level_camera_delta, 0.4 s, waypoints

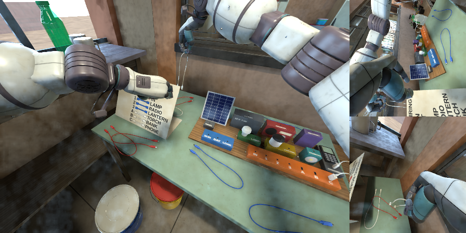R 60 198 752, 1 100 0, -40 0 91, 0, tips 24 48 134, 28 65 136, 9 56 79. L -52 266 423, 15 68 71, -99 13 9, 11, tips 21 -36 153, 23 -80 155, 9 -54 93. Base. Camera 572, 0 66 75, 100 0 0

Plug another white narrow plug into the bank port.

R500500500t501506497i501495497m500500500 L500500500t500500500i500500500m500500500 B500500500
